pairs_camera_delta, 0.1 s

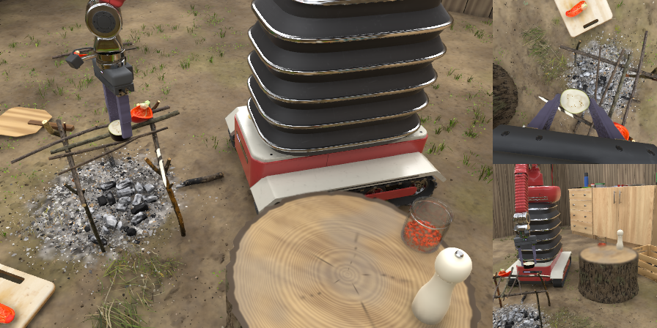R -322 -97 1023, -5 81 59, -60 -50 63, 67. Camera 968, 1 -76 -65

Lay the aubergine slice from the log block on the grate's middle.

position x=-35 y=-20 z=+39 rotation rx=+0.0 ry=+2.0 rz=+2.3 grip=-4
